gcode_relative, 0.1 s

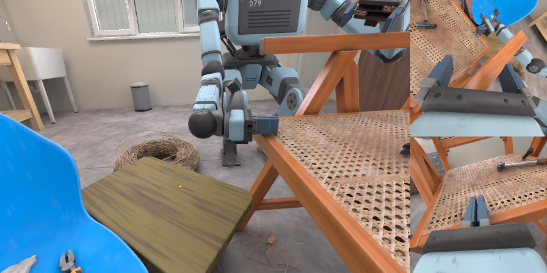R 730 -183 526, 21 98 0, 98 -21 0, 3. L 573 118 760, 43 -74 -51, -75 -61 25, 94. Camera 1165 -365 687, -92 3 -38, 6 100 -4

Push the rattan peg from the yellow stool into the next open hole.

T1 G91 G1 X0.1 Y0.0 Z-1.2 A0.0 B0.0 C0.5 S21.7
